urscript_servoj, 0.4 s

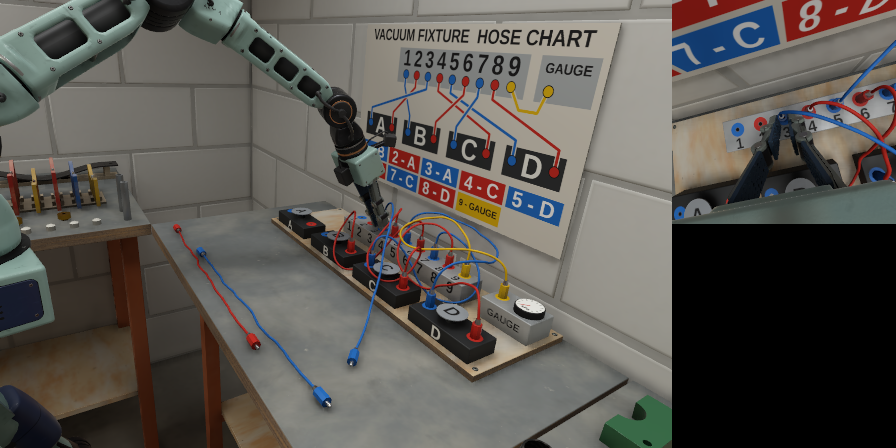R joints -12 54 -29 77 38 29 -19, 754 -82 930, 46 -10 -88, -20 -98 0, 14. Torso joints 386. Base. Camera -4 -705 1287, 66 66 -36, 72 -69 6
servoj([-0.2116, 0.9451, -0.5069, 1.3407, 0.6679, 0.5093, -0.3233])
rq_move(229)
set_torso([0.386])
set_base([0.000, 0.000, 0.0000])

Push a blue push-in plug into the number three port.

rq_move(201)
set_base([0.000, 0.000, -0.0001])
